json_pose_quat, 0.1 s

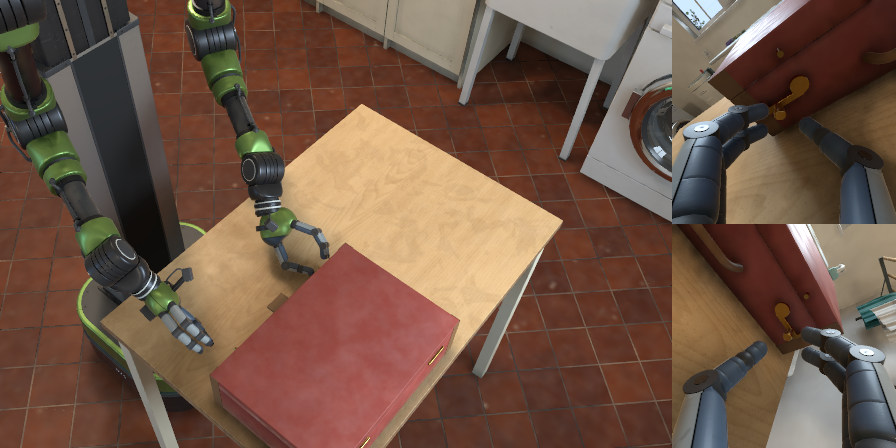R 477 -248 71, 94 0 -33, 29 -49 82, 34, tips 0 -26 146, 12 25 147, -12 25 147. L 510 54 50, 96 0 -29, -18 -78 -59, 31, tips 0 24 146, 12 -24 146, -12 -24 146. Base. Camera 1065 -647 1323, -36 50 -79, 77 63 5
{"right": {"position": [0.477, -0.248, 0.071], "rotation": [0.292, 0.703, 0.412, 0.500], "gripper": 0.034, "thumb": [0.000, -0.026, 0.146], "index": [0.012, 0.025, 0.147], "middle": [-0.012, 0.025, 0.147]}, "left": {"position": [0.510, 0.054, 0.050], "rotation": [0.197, -0.758, 0.262, -0.564], "gripper": 0.031, "thumb": [0.000, 0.024, 0.146], "index": [0.012, -0.024, 0.146], "middle": [-0.012, -0.024, 0.146]}, "base": [0.000, 0.000, 0.000]}

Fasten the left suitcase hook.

{"right": {"rotation": [0.290, 0.704, 0.411, 0.502], "thumb": [0.000, -0.025, 0.146], "index": [0.012, 0.024, 0.147], "middle": [-0.012, 0.024, 0.147]}, "left": {"position": [0.513, 0.054, 0.049]}}
